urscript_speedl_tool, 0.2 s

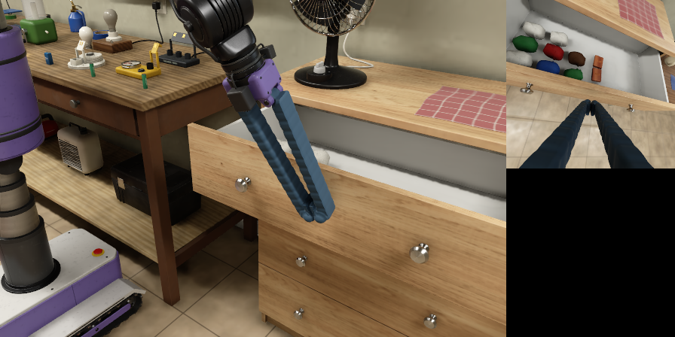R 115 471 714, 42 90 8, 76 -30 -57, 0. Camera 1335, -1 47 88, 100 1 0

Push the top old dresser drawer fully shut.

speedl(in_tool([0.016, 0.001, 0.004, 0.00, 0.00, 0.00]), a=5)
rq_move(255)
